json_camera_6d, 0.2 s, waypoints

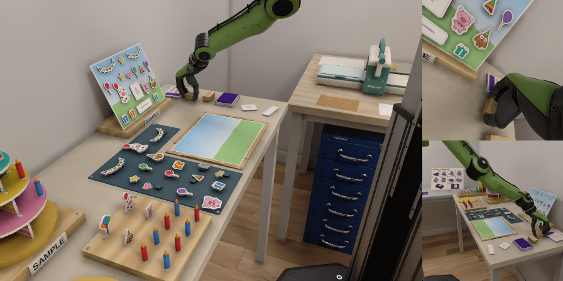R -75 -166 1275, 17 76 62, -76 -30 57, 31, tips 15 22 124, 24 68 125, 6 68 125, -10 43 56. Base. Camera 522, -1 -86 -51
{"arm": {"position": [-0.075, -0.166, 1.275], "rotation": [-0.623, 0.571, -0.534, -0.764, -0.299, 0.571], "gripper": 0.031, "thumb": [0.015, 0.022, 0.124], "index": [0.024, 0.068, 0.125], "middle": [0.006, 0.068, 0.125], "ring": [-0.010, 0.043, 0.056]}, "base": [0.000, 0.000, 0.000]}

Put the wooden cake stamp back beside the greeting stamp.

{"arm": {"position": [-0.075, -0.165, 1.276], "rotation": [-0.624, 0.574, -0.530, -0.763, -0.301, 0.572], "gripper": 0.034, "thumb": [0.015, 0.020, 0.124], "index": [0.024, 0.070, 0.125], "middle": [0.006, 0.070, 0.125], "ring": [-0.010, 0.043, 0.056]}, "base": [0.000, 0.000, 0.000]}
